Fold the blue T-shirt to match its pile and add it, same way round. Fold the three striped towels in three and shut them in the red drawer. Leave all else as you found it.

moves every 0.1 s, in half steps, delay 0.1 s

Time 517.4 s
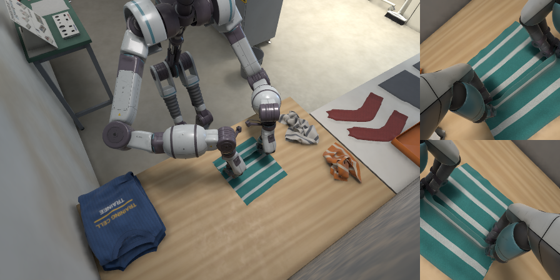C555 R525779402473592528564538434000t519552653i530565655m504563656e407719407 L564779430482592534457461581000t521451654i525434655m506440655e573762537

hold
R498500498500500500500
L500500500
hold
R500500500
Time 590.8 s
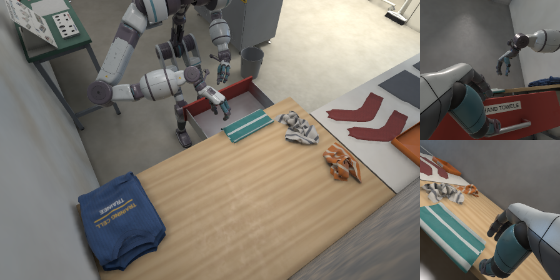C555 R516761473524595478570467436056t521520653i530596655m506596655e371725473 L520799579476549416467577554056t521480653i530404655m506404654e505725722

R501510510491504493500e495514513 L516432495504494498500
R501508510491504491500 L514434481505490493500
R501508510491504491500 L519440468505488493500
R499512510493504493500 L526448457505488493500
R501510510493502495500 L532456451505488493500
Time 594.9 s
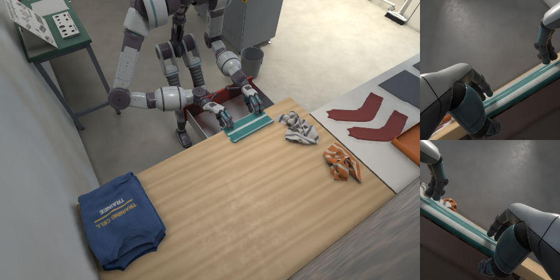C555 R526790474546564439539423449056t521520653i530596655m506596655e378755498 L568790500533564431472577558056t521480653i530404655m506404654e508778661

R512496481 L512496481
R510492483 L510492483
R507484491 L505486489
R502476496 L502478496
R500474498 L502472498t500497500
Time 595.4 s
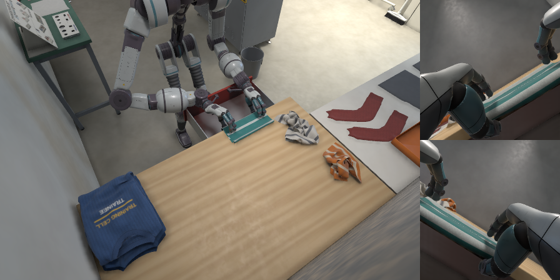C555 R528788470546564439539423449057t521519653i530596655m506596655e380754495 L571788496533564431472577558059t521483653i530404655m506404654e512779657

R502476498t500502500 L502474498
R504476498 L502476498t500496500
R502480496t500503500e501490488 L502478496500500500500t500495500
R502484496e501490488 L502482496t500494500
R502490496t500505500e499496494 L502488496t501493500
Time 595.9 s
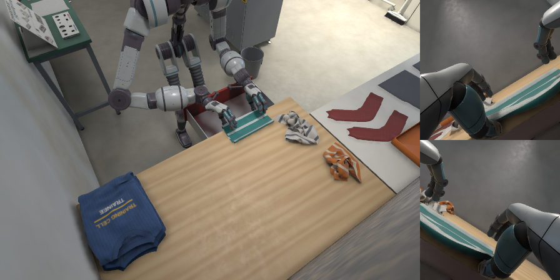C555 R529782470546564439539424449059t521517654i530596655m506596655e380753494 L571782496533564431472576558060t521484653i530404655m506404654e516779657

R502494496t500506499 Lt501492500
Lt501491500
Rt500507499 L504496498t500491500
Rt500507500 Lt500491499
Rt500507500 Lt500492499
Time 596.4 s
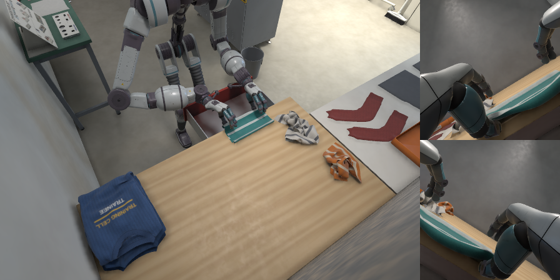C555 R529780470546564439539424449058t522518653i530596655m506596655e380752493 L571780496533565431472576558058t522482654i530404655m506404654e518779657

hold
Rt500505500i500498500m500498500 Lt500496500i500502500m500501500
Rt500506500i500495500m500495500 Lt500499500i500505500m500505500
Ri500495500m500495500
Ri500495500m500495500 L502502496i500505500m500505500
Ri500495500m500495500 Lt500499500i500505500m500504500
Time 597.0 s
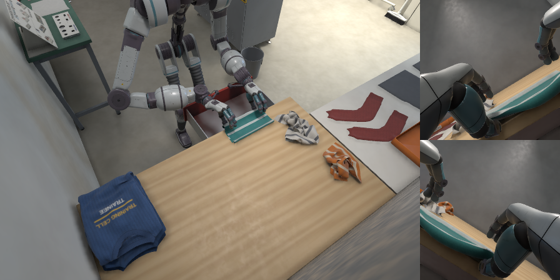C555 R529780470546565439539424449052t522519654i530591655m506592655e380752493 L571780496533565431472576558053t522482653i530408655m506408654e518779657

Ri500495500m500495500 Li500505500m500504500
Rt500506500i500495500m500495500 Lt500499500i500505500m500504500
Ri500495500m500495500 Li500505500m500504500
Rt500507500i500495500m500495500 Li500505500m500504500
Rt500508500i500495500m500494500 Li500505500m500504500
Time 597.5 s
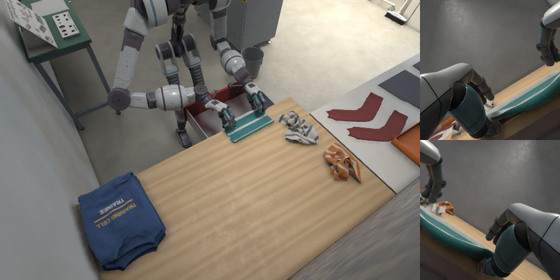C555 R529780470546565439539424449044t522520654i530584655m506584655e380752493 L571780496533565431472576558046t521482653i530416655m506414654e518779657

Ri500495500m500494500 Li500505500m500504500
Rt500509499i500495500m500494500 Li500505500m500504500
Rt500510499i500495500m500494500 Li500505500m500504500
Rt500505499i500495500m500494500 Li500505500m500504500
Ri500494500m500494500 Li500505500m500504500
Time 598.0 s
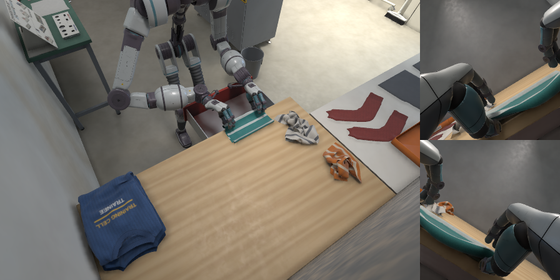C555 R528780470546565439539424448033t521522654i530576655m506575655e380752493 L571780496533565431472576558039t521482653i530424655m506421654e518779657

Ri500494500m500494500 Li500505500m500504500
Ri500494500m500494500 Li500505500m500504500
Ri500494500m500494500 Li500505500m500505500
Ri500494500m500494500 Li500506500m500505500
Ri500494500m500494500 Li500506500m500505500
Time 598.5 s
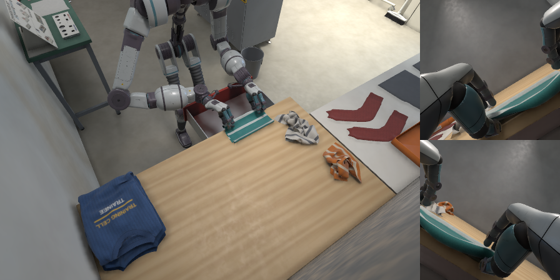C555 R528780470546565439539424448024t521522653i530567655m506565655e380752493 L571780496533565431472576558032t522482653i530432655m506427654e518779657

Rt500509499i500497499m500498499 Li500506499m500505500
Rt500514499i500495498m500498499 Li500505499m500505500
Rt500515499i500496499m500498499 Lm500505500
Lm500505500
Rt500515498i500501500m500498499 Li500501500m500505500
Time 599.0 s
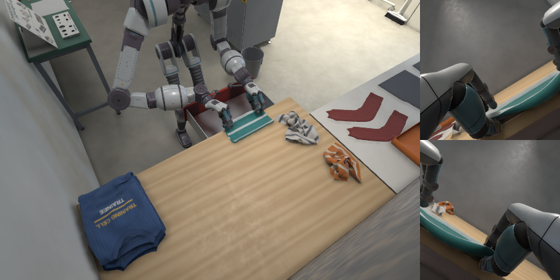C555 R528780470546565440539424448014t521524654i530557653m506560654e380752493 L571780496533565431472576558024t522482653i530439654m506435654e518779657

Ri500498499 Lt500488499i500502499m500501499
Lt501479498i499508497m500502498
Lt501476497i499509497m500503498
Lt501483498i500504499m500502500
Rt501514498 Lt500487499i500498501
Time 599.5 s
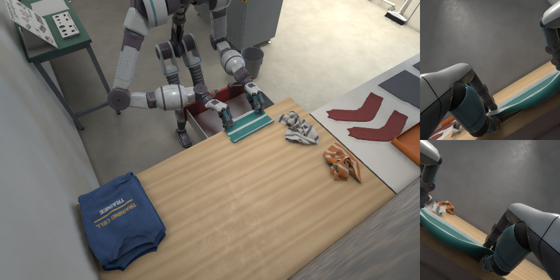C555 R528780470546565440540424448012t521525654i530556652m506559653e380752493 L571780496533565432472576559013t522477654i529447652m506440653e518779658

R505502491 Lt500487499m500501501
Lt500486498
Lt500485498
hold
hold
hold
Lt501485498
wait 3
R505494491500498500500 L505492493500502500500
R503484494502498502500 L505482493504502502500
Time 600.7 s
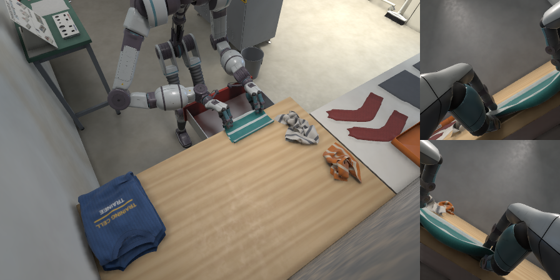C555 R528780470546565440540424448012t521525654i530556652m506559653e380752493 L571780496533565432471576559014t521476654i529444653m506441654e518779658

R503472494507496505500 L504470496506504501500t500485498
R500468502511496509500t500508499 L498468504513504505500t500493499i500501500m500501500e569490508
R495462511515496511500t500507499m500499500 L495462513517504508500t500494498
R491462515517496514500t500507498i500498499 L492462517521504510500t501493499i500503499
R490464517520498516500t500508498i500497499m500498499e503474472 L490468519523504510500t501493498m500501499
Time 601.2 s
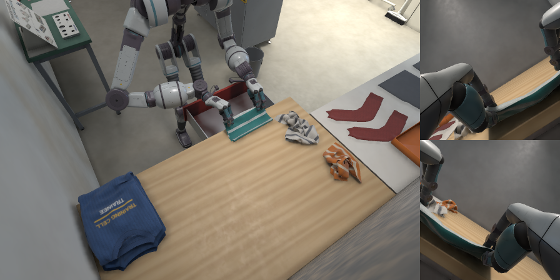C555 R528774471543573447545431443002t522536653i530558653m506559654e379748489 L571773496528573437470569566001t522464653i529442653m506442654e533777659

R490472523520500516500t500509498i499496499e510478473 L490472521525502510500t501492498i500505498
R488480525520500516500t501510498i499495498 L486480523525500510500t501492498m500502499
R486490527520500516500t501511498i499494498m500498499 L484488528525500510500t501491498i500506498
R485500532520500516500t501513497i500494498m500497499 L485500532523500510500t501490498
R485510536520500516500 L485510534523500510500t501489497i499507497
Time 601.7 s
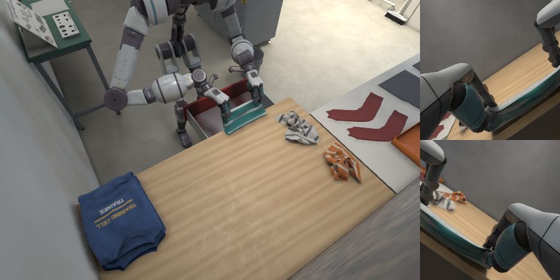C555 R525768476533585459554447434002t521536653i529557653m506559653e381744484 L568768502521585452466552578000t522463652i530442653m506442653e549773657

R487518533517500514500t501514496i500493497 L485520532521500510500t501487496m501502498
R489522531515500515500t501516496i499493497e512502495 L487524531519500508500t501486496i499507497
R487526531515500515500i499492497m501496498e512502495 L487526531519500508500t501485496m500503498
R487524531515500513500t502518495e510504499 L487524529519500508500t501484496i499508497
R487526529515500511500t502519494i500491496 L487524529519500506500i499509496
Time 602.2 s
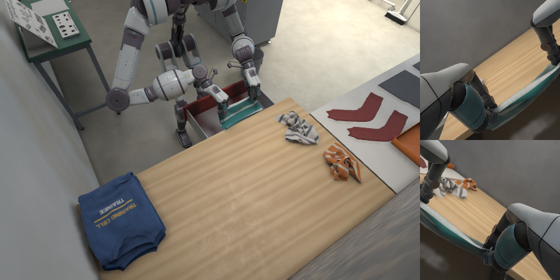C555 R520773487520595475560468427001t521536653i529557653m506559654e384744483 L563773513513595470462533587000t522463653i530444653m506443653e553771659

R487526529513500511500t502519494 L485526530517500506500t502482495
R487528529513500511500t502520494i499489495m500495497 L485528530515500507500t502482495i500511495m501503498
R487528531513500511500t502520494i498488495 L487530529515500507500
R487528529513500511500t502521493m501495497 L487530529515500507500t501488497i500507497m501502499
R485528530511500511500t502522493i500487494m501495497e504506504 L487530529515500507500t501491498i500506498m500501500
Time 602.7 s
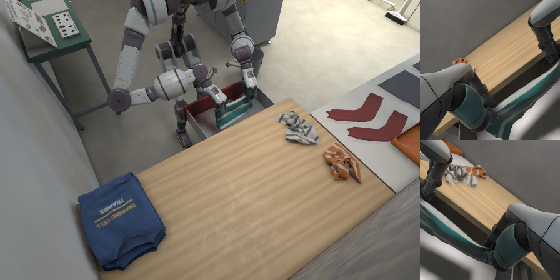C555 R516781495511599487563483424000t521538653i529558653m505558653e384747485 L559781521507598484460518590000t522462652i529442653m506443653e554770662

R484530528511500511500t503523493i501486494e502504504 L484528528517500506500
R485528530513500509500t503524492i500486493m501494497e503506506 L484528528517502506500
R485528530513500509500t502525492 L485526530515500507500t501488497i499507497m500502499
R483526532513500511500t502526491i498485493 L485526532515500507500t501490497i499505498
R483522532511500511500t503527491m500493496 L481522532513500505500
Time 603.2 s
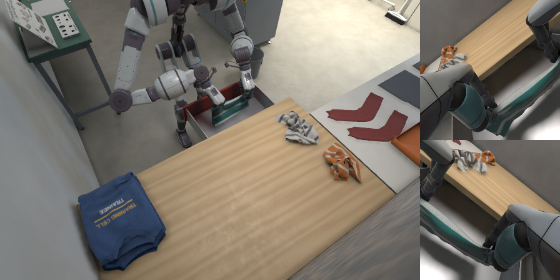C555 R512789504502600498564497423000t522538653i530558653m507558653e385749487 L555789530501600497460503592000t522463653i530443653m506442653e553769664

R483522532511500509500i499483492 L481524532514500505500
R481522534511500509500 L481522532514500505500
R481520532511500509500e501506506 L481520532513500507500t501488497i500507497
R483518530511500509500e501504506 L481518530513500505500t501489497i500506497
R484516528509500507500e499504506 L482516528511500505500
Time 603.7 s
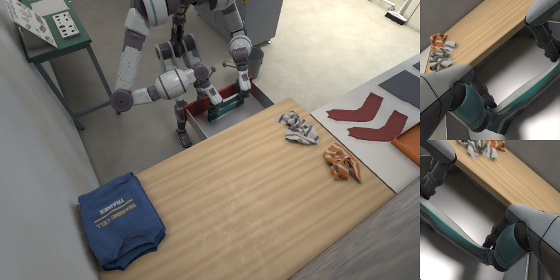C555 R507795513494600508563510423000t522538653i530558653m506558653e385751490 L549794539496600509460490591000t521463653i529443653m506443653e552768668

R486512523507500505500 L488512521508500503500t501488497i500507497
R490508517507500505500 L492508517506500503500t501490498i500506498
L495504509
L498502502
R500500500
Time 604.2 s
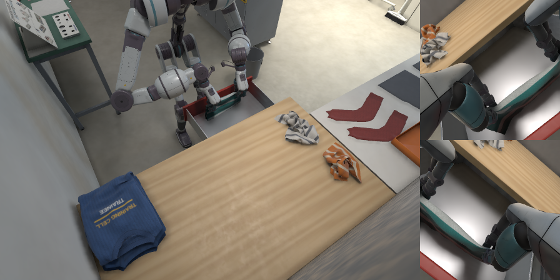C555 R503797518489598514563518424000t522538653i530558653m506558653e384752491 L546797544493599515461483590000t522462653i530442653m506442653e551767670

hold
hold
hold
hold
hold
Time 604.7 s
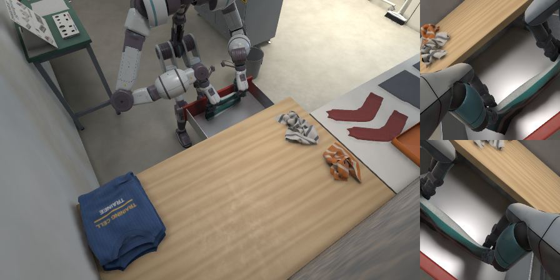C555 R503797518489598514563518424000t522538653i530558653m506558653e384752491 L546797544493599516461483590000t522462653i530442653m506442653e551767670

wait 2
R500502500
R502506498 L502504498502500500500
R502510496 L504510496
R503514492502500502500 L505516491502500502500
R507518489504500504500 L507518489504500502500
R511522485 L509520485504500502500
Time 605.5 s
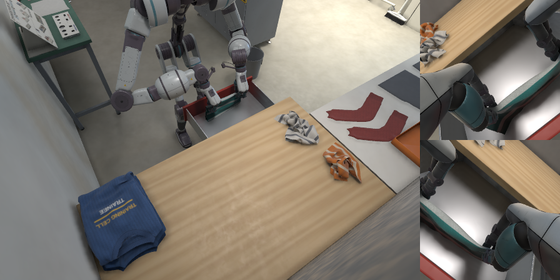C555 R504799517488598514563518424000t522538653i530558653m506558653e384753491 L546799543492598517461481590000t522462653i530442653m506442653e551768669

R512522481502500502500 L510522483504500502500
R510520479502500502500 L512520481504500502500
R512516479504500502500 L514516479
R514514477 L514514477502500502500
R514514477502500502500e513494489 L514514477502500502500
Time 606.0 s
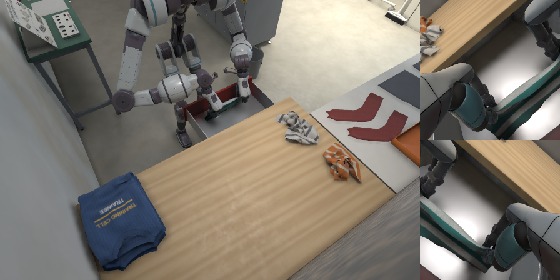C555 R507805513486597517562522425000t522538653i530558653m506558653e387753490 L549804539491597521461478589000t522462653i530442653m506442653e552770662

R514516477502500502500 L514516477504500502500
R514518479502500502500 L514518477
R512518479504500502500 L514518477502500502500
R512516479504500504500 L512518479504500502500
R514518479 L514518479
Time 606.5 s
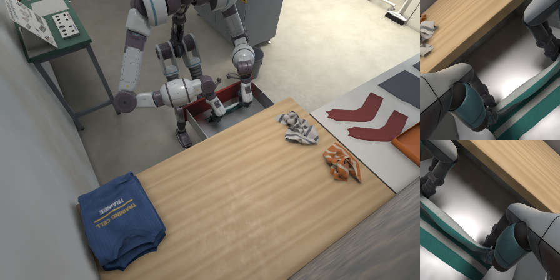C555 R510809507484597520562526426000t522538653i530558653m506558653e390752489 L553809533489597524461474589000t522462653i530442653m506442653e554772655

R514520479502500502500 L514518481504500502500
R512520479504500502500 L512520481504500502500
R510520481504500504500 L510520481504500502500
R510522483504500504500 L510522481504500502500
R510522483 L510524483504500502500
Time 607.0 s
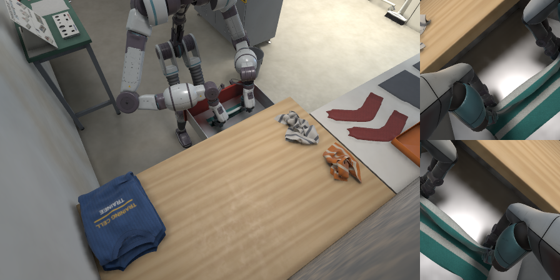C555 R513814502481595523561530426000t522538653i530558653m506558653e393753488 L556814528488595528462470587000t522462653i530442653m506442653e555774648

R508522483502500502500 L511522485504500502500
R507520487502500502500e511498493 L509520487
R505516489502500502500 L505516491502500502500e509500489
R503512494502500502500 L503512494
R502506498 Lt501489497i499507497
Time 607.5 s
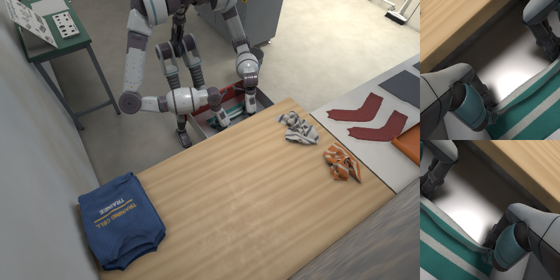C555 R516820498478594526560533427000t522538653i530558653m506558653e396753486 L558820524486594531462466586000t522462653i530442653m506442653e556775643

R502502500 L502502500500500500500t501490497i499506497
R500500500
hold
hold
Rt502526492i499485493 Lt501491498i500507498m500501499
Rt502518495i499495497m500502499 Lt501496499i500499501m500494501
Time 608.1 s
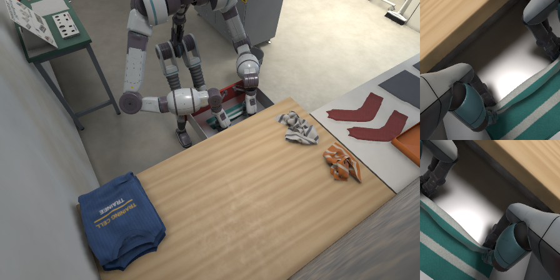C555 R516820498478594526560534428000t522538653i530558653m506558653e397753487 L558820524486594531462466586000t522461652i529441653m506442653e557775642

Rt501502499i501517503m500512501 Lt500505500i501481503m500479502
Rt500490500i502525502m500525501 Lt500511501i500475502m500475502
Rt500486501i501527500m501523501 Lt500512501i500475500m500481501
Rm500515500 Lm500487500
Rt500495500i500507499m500508500 Lt500503500
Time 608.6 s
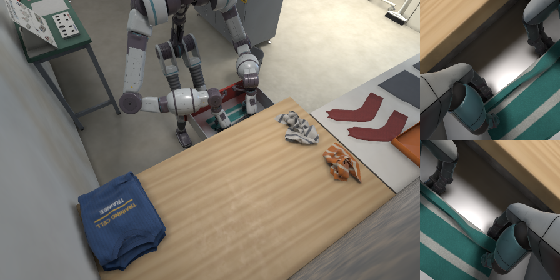C555 R516820498478594526560534428034t521530653i530584655m506583654e397753487 L559820524486594531462466586034t522471653i530416655m506417655e557775642

Rt500499500
hold
hold
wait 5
R502500498498500498500 L500500498498500498500
R502498496493500495500 L502498496494500497500
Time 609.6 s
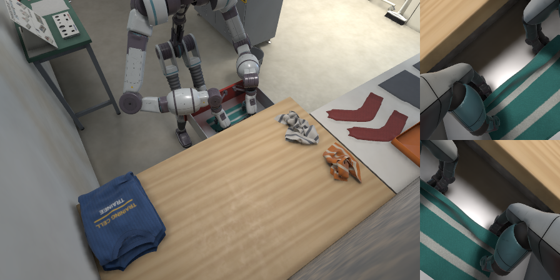C555 R516820498478594526560534428041t521527653i530588654m506588654e397753487 L559820523486594531462466586041t522473653i530412655m506411655e557775642

R503498494491500493500 L503498494489500495500
R503498492489500491500 L505498493485500493500
R505498489487500489500 L507498491483500494500
R505498489485500487500 L507498489481500494500
R507498487483500486500 L507498487481500492500
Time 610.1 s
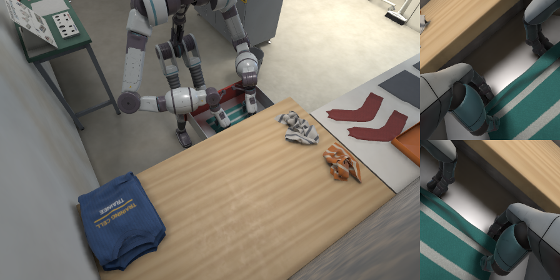C555 R517820495486597517562522425041t521527653i530588654m506588654e394753488 L560820521491598520461478589041t522473653i530412655m506411655e555774646

R507500487483500486500 L505500489481500492500
R509500487483500486500 L507500487479500492500
R509500485485500487500 L509500485479500492500
R508502483485500487500 L511502485481500492500
R509504485483500486500e487502509 L511504485481500490500
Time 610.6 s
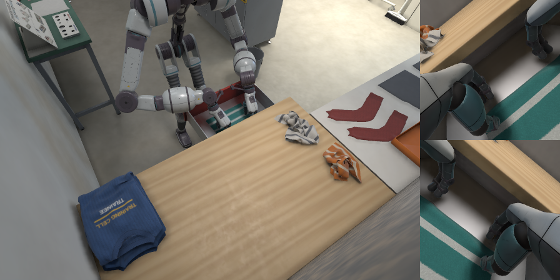C555 R520820491498600502564503423041t521527653i530588654m506588654e390755491 L563820517498600503460497592041t522473653i530412655m506411655e552774653

R505504489483500486500 L507504489479500492500
R503500494485500487500 L504498496481500492500
R498488500489500491500 L498486502485500493500
R495474507491500493500 L495474507489500495500
R495466509 L495468509
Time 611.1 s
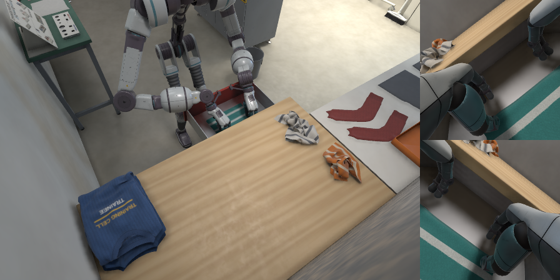C555 R521818488508599490563487424041t521527653i530588654m506588654e386756494 L564818514505599488460513591041t522473653i530412655m506411655e548773659

R495466511496500496500 L495466511496500498500
R495466509e493492495 L495466509496500498500
R495466511498500498500e495492492 L495466511496500498500
R495464509 L495464509
R495466509498500498500 L493466509
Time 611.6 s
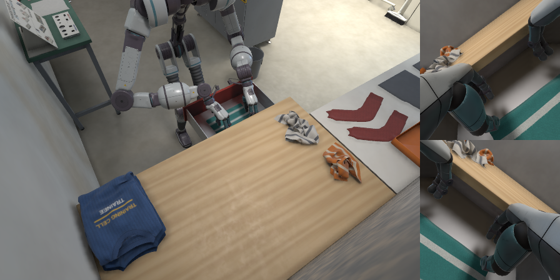C555 R520809491511598487563483424041t521527653i530588654m506588654e384754493 L563809517507598484461518590041t522473653i530412655m506411655e547771663

R495464509 L493466509498500498500
R493466511498500500500 L495466511
R495466511498500500500 L495464511498500500500
R495466509498500498500e499494494 L495466509498500500500
R495468509e499492492 L495470509
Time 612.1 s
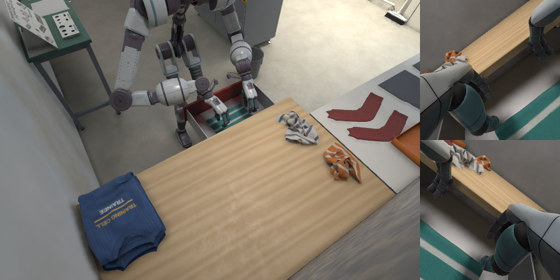C555 R519800493512598485563481424041t521527653i530588654m506588654e382753493 L561800519508598482461520590041t522473653i530412655m506411655e547770666

R495472507 L495472509
R497480506 L497478506
R498486504498500500500 L496484504
R498492502
hold
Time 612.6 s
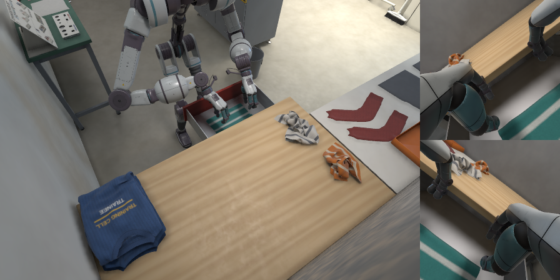C555 R518794495513598484562479425041t521527653i530588654m506588654e382752492 L560794521508598481461520590041t522473653i530412655m506411655e548770667

R500500500 L500500500498500500500
hold
hold
R502486500 L502488498500500498500
R504472498 L506472497
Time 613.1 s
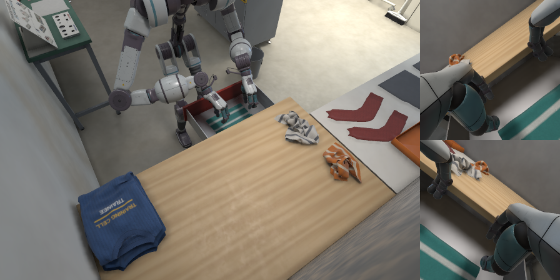C555 R518793495513598484562479425041t521527653i530588654m506588654e382752492 L560793521508598481461521590041t522473653i530412655m506411655e547769667

R506454495498500498500e509490485 L510454497
R509444493e514488481 L514442497498500500500
R515432489498500498500e522488478 L520434496496500498500
R519428486498500498500e530490475 L528428495
R525430486500498500500e537488468 L535430493
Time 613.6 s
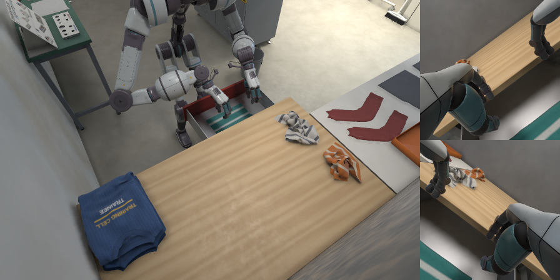C555 R520779493515597482562477425041t521527653i530588654m506588654e385750488 L564779520509597479461523589041t522473653i530412655m506411655e552769664

R532432481502494502500e545484464 L545432492502502502500
R538438476502494504500e549482463 L553438491504502502500
R544442474504494504500e553480465 L559444491506502501500
R546448474504494504500e557480467 L564450492506504503500
R548452474504492504500e557480467 L568454492506504503500
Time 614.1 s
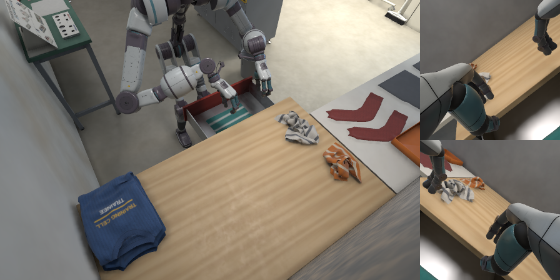C555 R529763487513598485566480428041t521527653i530588654m506588654e397746479 L577763518508598481462520590041t522473653i530412655m506411655e569765656

R552458473504492504500e558480471 L572458491506502501500
R554460471504494504500e558480473 L574460491504502502500
R555466469504494504500e558478477 L574466491504502504500
R557472469504494504500e556480479 L575472489506502503500
R561474466504492504500e556478479 L579476487506504501500
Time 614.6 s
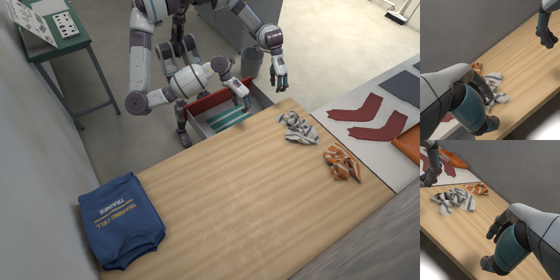C555 R543753480510599490571485431041t521527653i530588654m506588654e412741472 L596753516505599486464515592041t522473653i530412655m506411655e585756649

R563480464507490505500e558476481 L579480487508506501500
R565484464507490505500e561476482 L579482485508506503500
R565484462505492506500e561474484 L581482485508506503500
R567486462505492506500 L581488485508508503500
R567486462507492505500 L579488485508508501500
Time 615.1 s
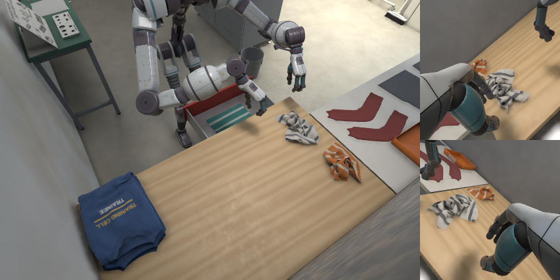C555 R560748470505600495577493437041t521527653i530588654m506588654e428734467 L617748512502600494470507595041t522473653i530412655m506411655e598746642

R563492466507492505500 L573492485506506501500
R557494469504492504500 L565492486506504501500
R546496476502494502500 L551496489504502502500
R531498483 L535498493502502500500
R515500491500498500500 L518500496
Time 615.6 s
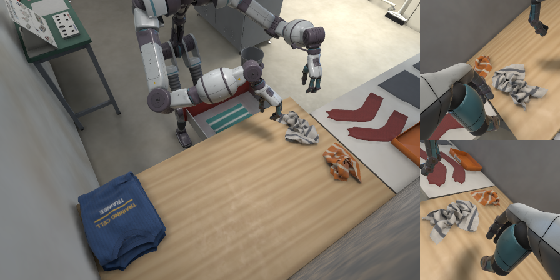C555 R575746463500600500581500442041t521527653i530588654m506588654e444728465 L633746509500600500474500597041t522473653i530412655m506411655e607739635

hold
L500500500500500500500
hold
R498500498 L498500498
R489498495 L489498493498494498500
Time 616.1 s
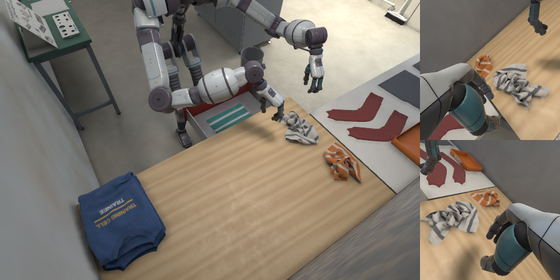C555 R576746462500600500582500442041t521527653i530588654m506588654e445728465 L635746508500600500475500597041t522473653i530412655m506411655e607738634

R479496492 L479496486496490496500
R466492485498500498500e463494489 L466494475493484495500
R456490480498500496500 L455492466491478495500
R445488475 L448492459489474493500
R441490473500500498500 L446496455489470491500
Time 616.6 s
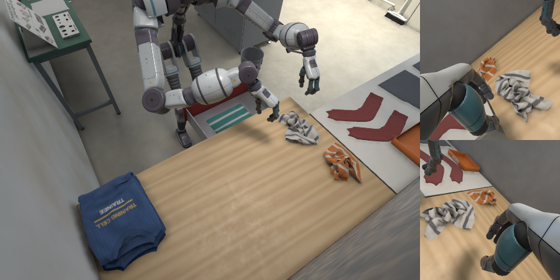C555 R568744458502600499582498442041t521527653i530588654m506588654e438727463 L627745502503600495461506592041t522473653i530412655m506411655e604742631

R441486469498500496500 L445496453489470491500
R441488471 L447496453489470491500
R441490471498500498500 L450496454489470491500
R443490469498500498500e435488494 L452498454489470491500
R443490467498500496500e433486494 L454500454489470491500
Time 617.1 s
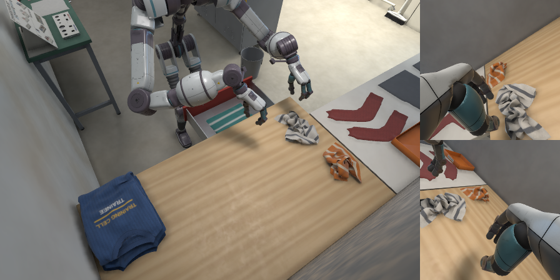C555 R553741451504600497582495443041t521527653i530588654m506588654e422727462 L614744490513598487439519577041t522473653i530412655m506411655e596753617

R443488465 L456500454489470491500
R443492467500500498500 L458502456489470491500
R445490465498500496500 L462502455489470489500
R442492463498498496500 L464506453493470487500
R442492461498496496500 L461508451495470484500
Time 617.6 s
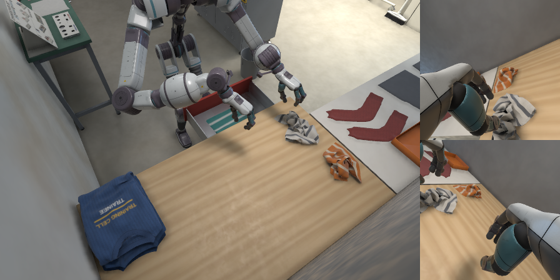C555 R538739442507600494582491443041t521527653i530588654m506588654e405724461 L604744478525595482422531555041t522473653i530412655m506411655e584761601

R442492459498494496500 L461512447497470484500e457508424
R440494459498494496500 L463518445499470484500e457504424
R440490459497494494500 L465524443499470484500e455502424
R440492461497494494500 L465528443497470484500e451500426
R442494461498494496500 L469532445497470484500e451498428
